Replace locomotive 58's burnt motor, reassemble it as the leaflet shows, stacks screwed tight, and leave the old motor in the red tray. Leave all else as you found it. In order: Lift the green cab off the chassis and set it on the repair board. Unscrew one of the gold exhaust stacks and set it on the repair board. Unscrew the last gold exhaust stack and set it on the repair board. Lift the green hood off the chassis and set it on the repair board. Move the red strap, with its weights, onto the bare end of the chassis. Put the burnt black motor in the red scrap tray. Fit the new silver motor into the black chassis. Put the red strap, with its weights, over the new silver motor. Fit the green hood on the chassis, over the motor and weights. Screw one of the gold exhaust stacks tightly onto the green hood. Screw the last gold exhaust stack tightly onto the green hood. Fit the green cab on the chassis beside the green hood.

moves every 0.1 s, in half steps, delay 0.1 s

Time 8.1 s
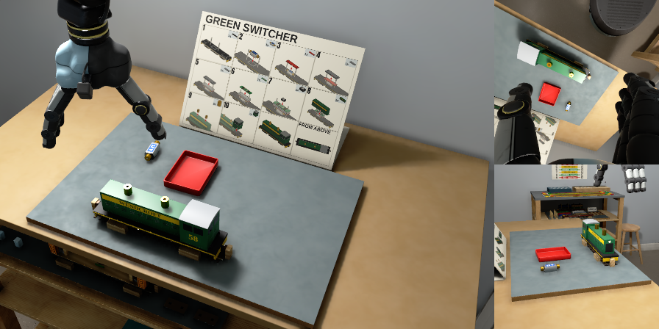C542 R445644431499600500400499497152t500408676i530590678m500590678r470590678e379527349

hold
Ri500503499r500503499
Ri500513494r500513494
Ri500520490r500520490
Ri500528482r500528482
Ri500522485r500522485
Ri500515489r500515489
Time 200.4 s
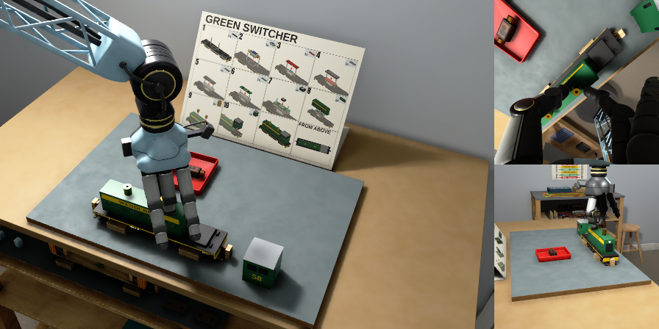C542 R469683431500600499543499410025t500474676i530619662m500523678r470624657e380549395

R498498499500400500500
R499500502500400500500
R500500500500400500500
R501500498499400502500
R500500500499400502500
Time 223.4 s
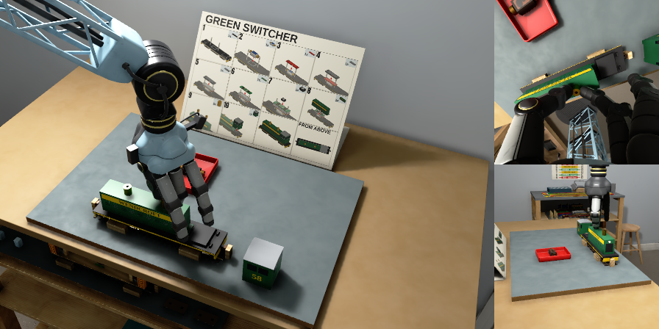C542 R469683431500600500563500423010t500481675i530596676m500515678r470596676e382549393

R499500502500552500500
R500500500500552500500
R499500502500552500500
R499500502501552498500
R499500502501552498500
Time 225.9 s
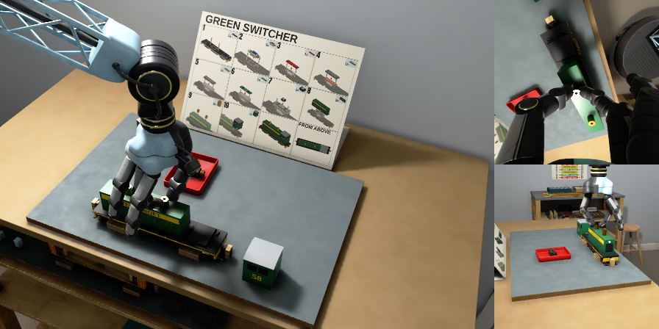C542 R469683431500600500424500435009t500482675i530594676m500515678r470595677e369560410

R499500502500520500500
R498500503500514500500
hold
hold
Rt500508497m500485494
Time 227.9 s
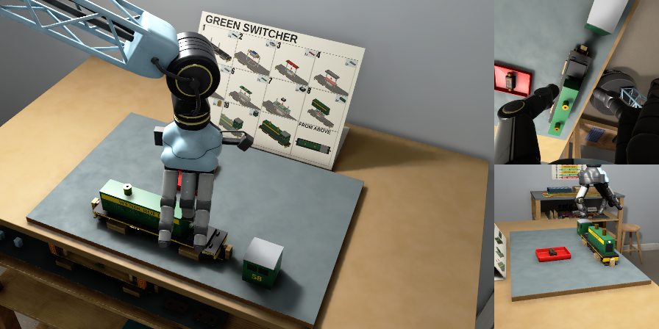C542 R486675423499600500508500400068t500453676i530624658m500544678r470620661e387554397

R538506482500408500500t500489500m500511500
R538504482500408500500t500493500i500501499m500507500r500505496
R538506480502408501500t500497500
R538506482502408501500
R536506481500408500500r500501499
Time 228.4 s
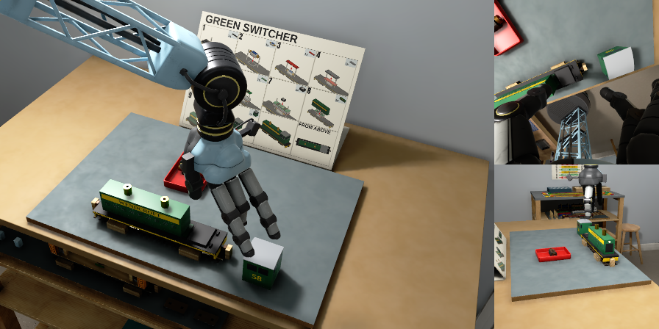C542 R495677418500600500573500432087t500443676i530625657m500554678r470624657e397553390

R536504481500408500500
R538504482500408500500
R538504480502408501500
R538506482502408501500
R538506482500408500500
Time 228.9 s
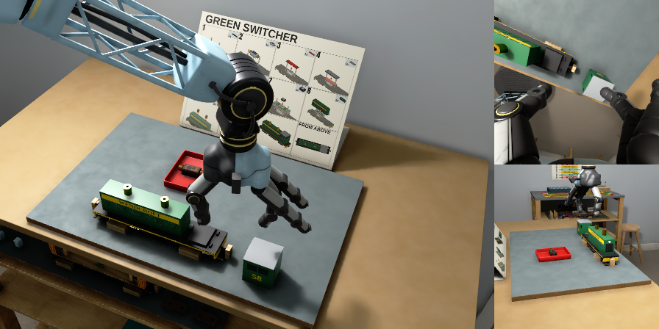C542 R505678413500600500599500516088t500443676i530625657m500554678r470625657e410554379

R538506482501406498500
R538506482501406498500
R537504479500408500500
R538504482500410500500
R532504484500420500500
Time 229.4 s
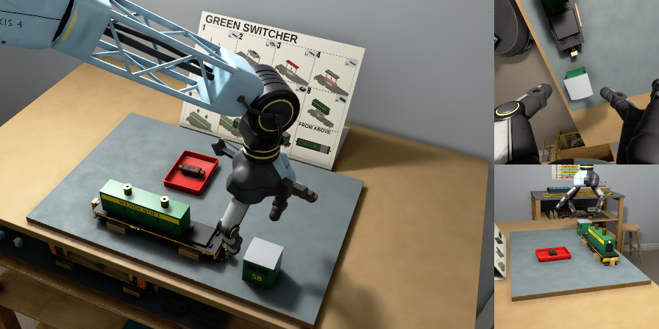C542 R514680409500600499562500578088t500443676i530625657m500554678r470625657e418556371

R520502488500452500500
hold
hold
hold
R500508500m500499500
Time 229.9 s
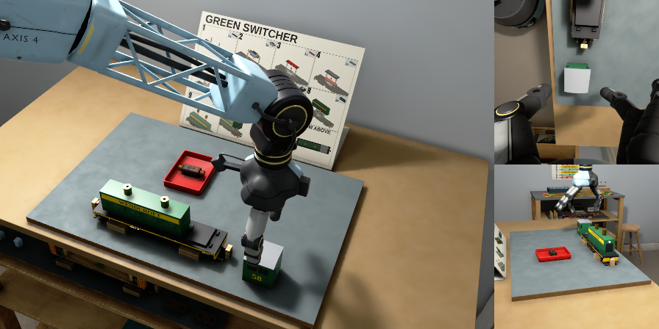C542 R517680407500600500537500593088t500443676i530625657m500554678r470625657e423558367

R500520500t500504500m500496500
R500532500m500495500
R500538500t500504500m500495500
R500540500t500504500m500495500
R500542500t500505500m500495500
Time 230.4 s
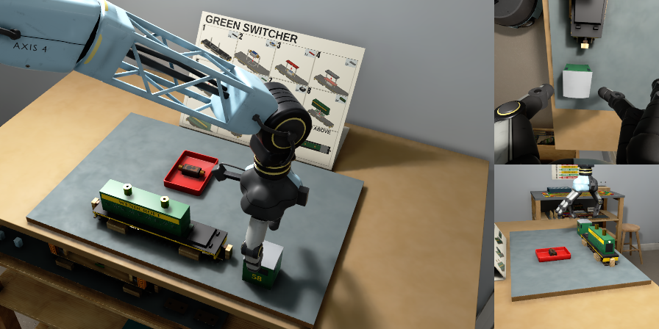C542 R518687407500600499537500593080t500446676i530625657m500549678r470625657e425560368

R500542500m500495500
R497540501t500505500m500495500
R497534501t500505500m500495500
R498526499t500505500m500495500
R500512500t500505500m500495500
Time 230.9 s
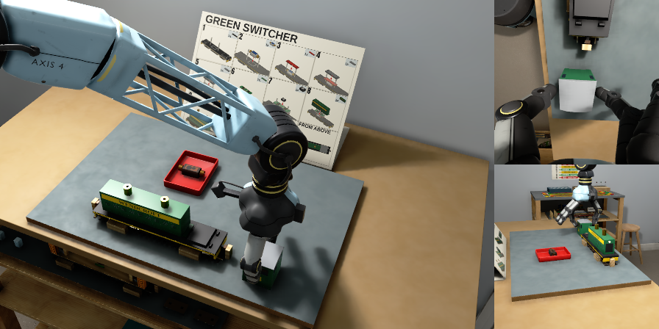C542 R517697407500600499537501593067t500453676i530625657m500543678r470625657e428564370

Rt500505500m500495500
Rt500505500m500495500
Rt500505500m500494500
Rt500505500m500494500
Rt500502499m500497499
Rt500504499i500497503m500493498r500497502
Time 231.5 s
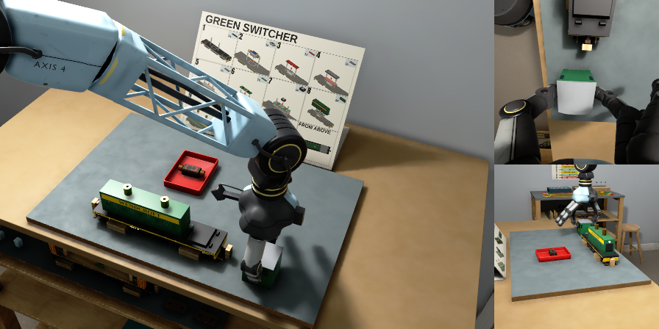C542 R517698407500600499537500593055t500458676i530625657m500537679r470625657e429565370

Rt500507498i500494505m500488497r500493506
R500500500t500508498i500493506m500487497r500493506
Rt500509498i500492506r500492506
Ri500492506r500492506
R500496500t500508499i500492506m500487497r500492506
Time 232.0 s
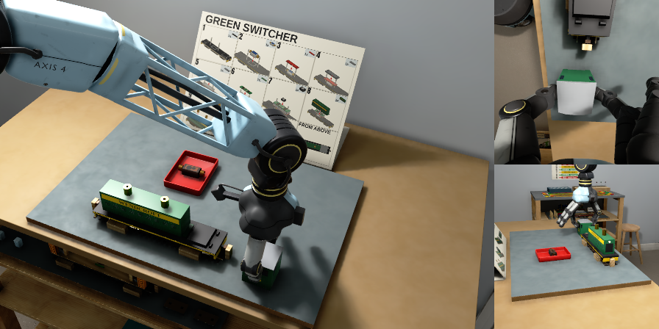C542 R518698407500600499537500593053t500459676i530618662m500536678r470617663e429565370

R497482501i500492505r500492505
R491464504i500492505r500492505
R468442516i500492505r500492505
R442428530i500492505r500492505
R419424542500500500500i500492505r500492504
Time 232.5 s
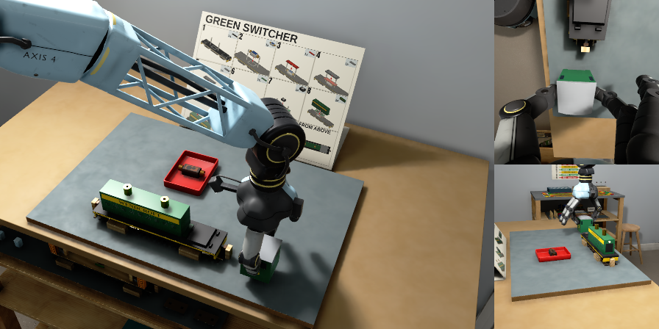C542 R515692408500600500537500593053t500459676i530606670m500536678r470606671e425561369

R408426550i500492504r500495502
R406434550
R409444548r500496501
R428464538i500497501
R451486526
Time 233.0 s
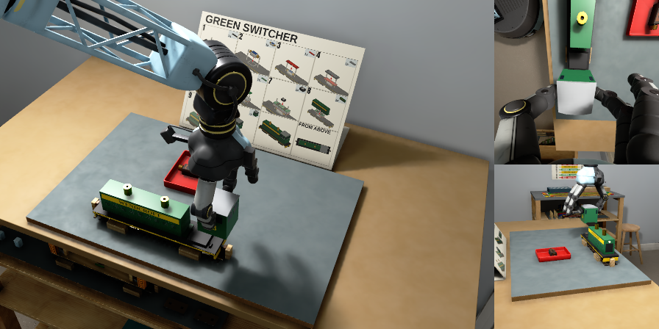C542 R493674420501600500537500593053t500459676i530596676m500536678r470597675e407547369

R474506513
R491512504
R497510501
R500504500
hold
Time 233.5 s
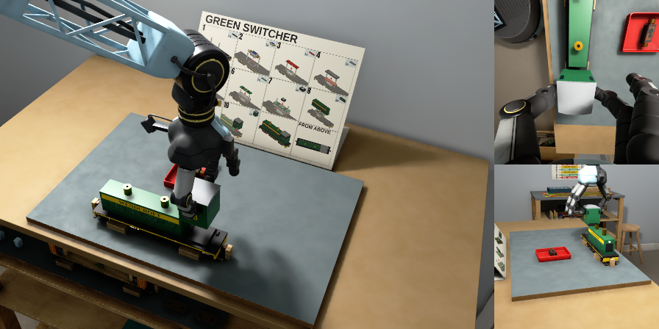C542 R486674423500600500537500593053t500459676i530594676m500536678r470594676e403545370

hold
R501500503
R501504503
R499510502
R500520500
R500532500
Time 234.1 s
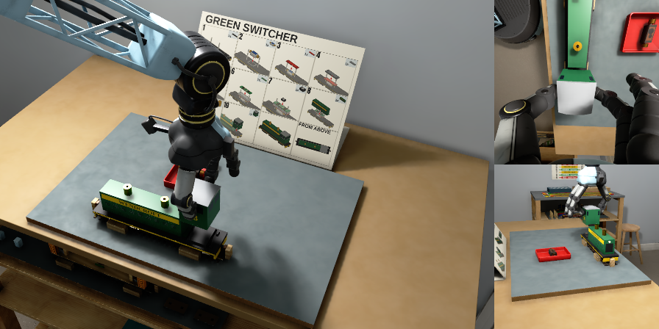C542 R486676424500600500537500593053t500459676i530594676m500536678r470594676e404546371

R500544500
R498550499
R498546499
R500532500
R501518503
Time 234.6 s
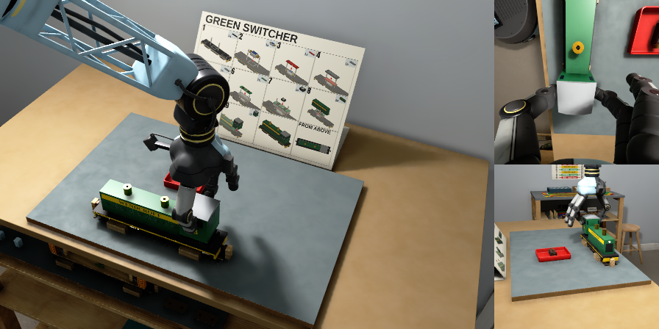C542 R486686424500600500537500593053t500459676i530594676m500536678r470594676e407549374

R501510503
R499508502
R500506500
R500506500
R500504500
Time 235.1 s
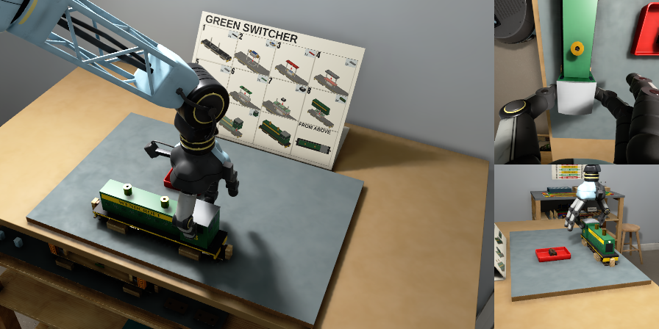C542 R487689424500600499537500593053t500459676i530594676m500536678r470594676e409551375

R500504500
R500502500
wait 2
Rt500504499m500494499
R500500500t500499500m500499500
Rm500501500
hold
Rt500499500m500501500
R500498500i500502499m500502500r500502499
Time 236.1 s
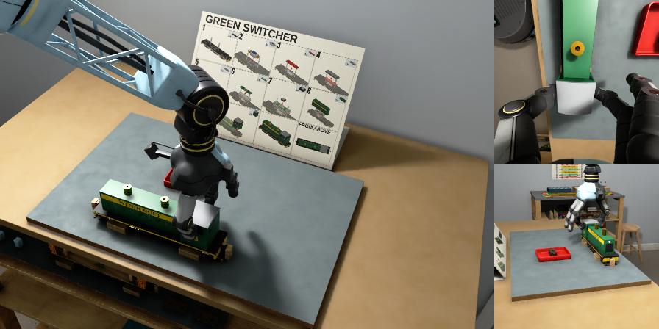C542 R487690424500600500537500593056t500458676i530594676m500537678r470594676e409551375

R500488500t500495500i500504498m500506500r500504498
R500474500t500490500i500515492m500510500r500514493
R500452500t500489500i500520489m500512500r500522488
R498436499t500488500i500520488m500512500r500520488
R489422491t500489500i500516488m500512500r500515490
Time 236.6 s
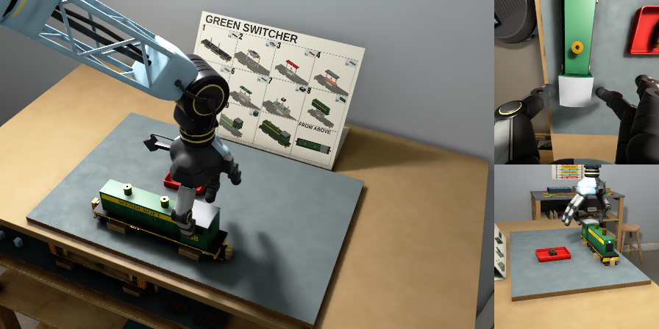C542 R487681424501600500537500593079t500447676i530613666m500549678r470614666e406548372

R478414481t500489500i500511492m500511500r500509492
R461416467i500507494m500508500r500507494
R450426458t500496500
R452446462
R465462472i500501499
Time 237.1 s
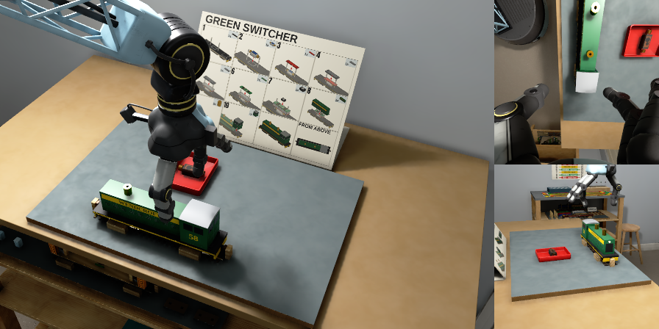C542 R478664417501600500537499593099t500437676i530624658m500560678r470624657e395538364

R483482486
hold
hold
hold
hold
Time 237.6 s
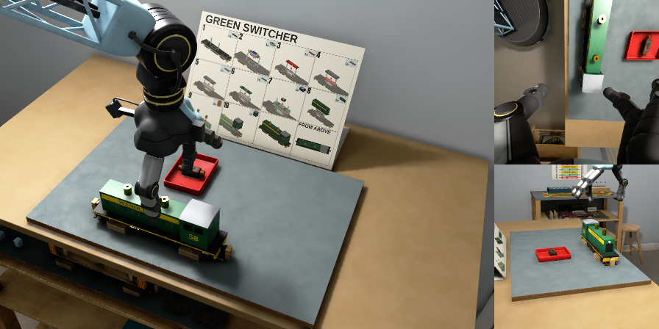C542 R475660414500600500537500593099t500438676i530624657m500560678r470625657e390535360

hold
hold
hold
hold
hold
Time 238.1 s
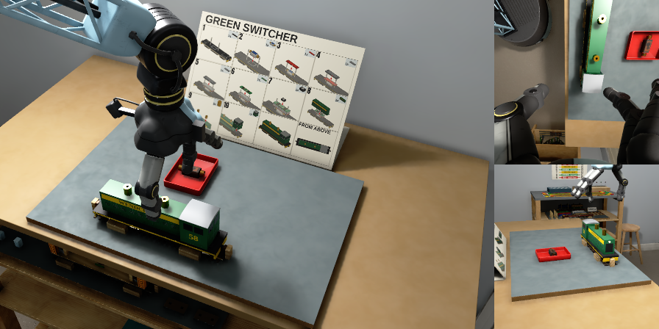C542 R475660414500600500537500593099t500438676i530624657m500560678r470625657e390535360

hold
hold
hold
hold
hold
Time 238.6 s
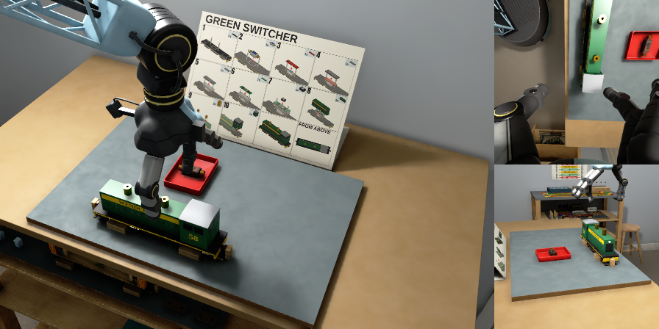C542 R475660414500600500537500593099t500438676i530624657m500560678r470625657e390535360

done
